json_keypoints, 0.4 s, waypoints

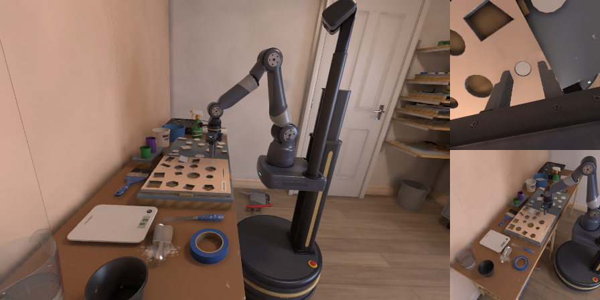R 432 71 107, 1 0 -100, -23 -97 0, 39. Base. Camera 414 1051 484, -4 -94 -34, -100 2 7
{"arm": {"points": [431.0, 71.2, 226.8, 438.7, 100.2, 106.9, 424.9, 42.7, 106.7]}, "base": [0.0, 0.0, 0.000]}

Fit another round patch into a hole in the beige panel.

{"arm": {"points": [459.4, 41.2, 235.1, 485.9, 71.7, 115.1, 433.6, 10.4, 115.0]}, "base": [0.0, -0.1, 0.000]}
